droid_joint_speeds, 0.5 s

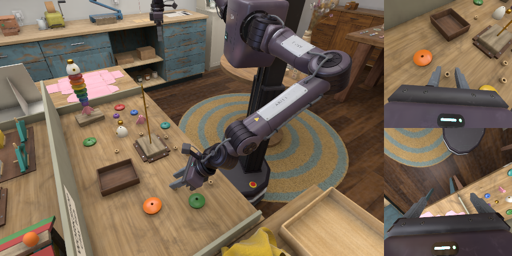R joints -35 138 49 108 -78 36 145, 461 -222 309, 1 -1 -100, -1 100 -1, 110. L joints 99 107 -128 93 -22 20 -119, 433 559 48, 66 -24 -71, -34 -94 0, 34. Torso joints 722. Camera 434 1017 626, -10 -78 -61, -99 12 0

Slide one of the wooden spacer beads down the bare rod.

[0.01, 0.00, 0.00, 0.00, -0.01, 0.01, 0.00, 0.00, -0.23, -0.09, 0.06, -0.03, 0.20, 0.02, 0.10, 0.69, -0.003]
